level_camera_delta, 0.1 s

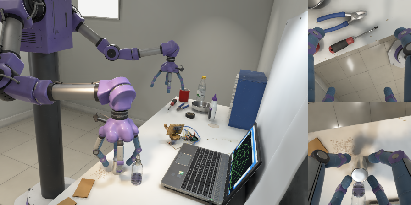R -93 474 685, 0 100 0, 97 0 24, 62, tips 0 -41 179, 41 0 179, 0 41 179, -40 0 178. L 129 377 1495, 0 100 0, 1 0 -100, 195, tips 0 110 179, 110 0 179, 0 -110 179, -110 0 179. Camera 1270, 3 32 95, 100 -9 0

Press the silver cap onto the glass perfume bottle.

R500500500500500500490t500505500i495500500m500495500r504500501
